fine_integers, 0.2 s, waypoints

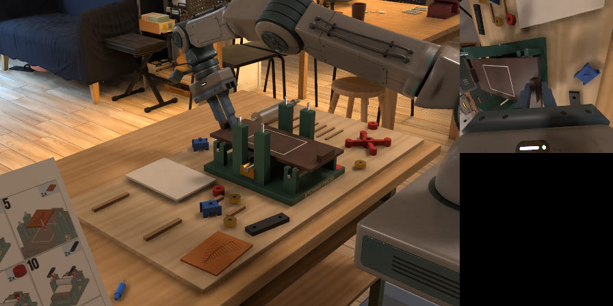R 643 1 96, -50 -1 -86, 86 0 -50, 22. Base. Camera -224 935 615, 62 -66 -42, -74 -67 -2
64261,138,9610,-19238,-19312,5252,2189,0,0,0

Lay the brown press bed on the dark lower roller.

64209,142,9374,-19127,-19212,5410,47,0,0,2
